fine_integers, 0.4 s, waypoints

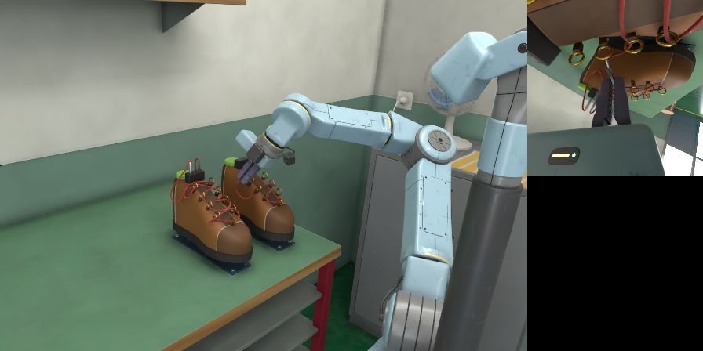R 528 12 175, 46 32 -83, -87 -1 -49, 5. Base. Camera -193 708 563, 64 -68 -36, -71 -70 5
52835,1165,17453,-18945,17153,-1680,454,0,0,0

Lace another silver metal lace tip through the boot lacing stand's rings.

53291,490,16638,-19360,18576,-3747,0,0,-13,0
